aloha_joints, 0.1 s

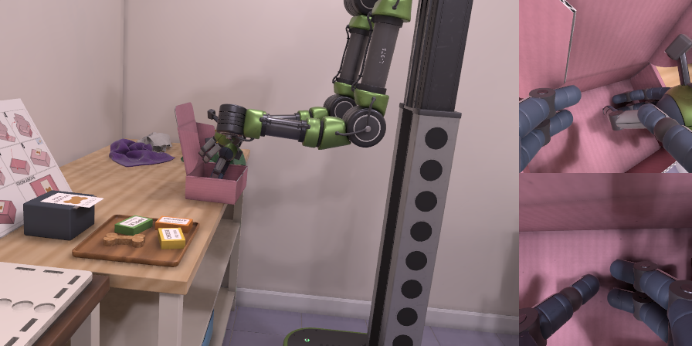R joints -12 1 85 54 -64 78, 524 -23 20, 34 22 -91, 5 -97 -22, 7, tips 0 -14 146, 12 12 147, -12 8 142. L joints 4 -2 96 73 -92 49, 520 59 137, 48 -58 -66, -50 -80 33, 49, tips 0 35 145, 12 -28 146, -12 -34 147. Torso joints 747. Base. Camera 310 1496 414, 4 -97 -22, -99 -6 8
[0.062, -0.035, 1.678, 1.278, -1.602, 0.854, 0.39, 0.000, 0.035, 0.145, 0.012, -0.028, 0.146, -0.012, -0.034, 0.147, -0.208, 0.011, 1.475, 0.950, -1.118, 1.360, 0.05, 0.000, -0.014, 0.146, 0.012, 0.012, 0.147, -0.012, 0.008, 0.142, 0.747, 0.000, 0.000, 0.000]

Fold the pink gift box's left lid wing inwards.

[0.031, -0.133, 1.873, 1.143, -1.641, 0.853, 0.41, 0.000, 0.035, 0.145, 0.012, -0.032, 0.147, -0.012, -0.035, 0.147, -0.207, 0.012, 1.433, 0.960, -1.100, 1.324, 0.22, 0.000, -0.013, 0.145, 0.012, 0.013, 0.147, -0.012, 0.052, 0.151, 0.746, 0.000, 0.000, 0.000]
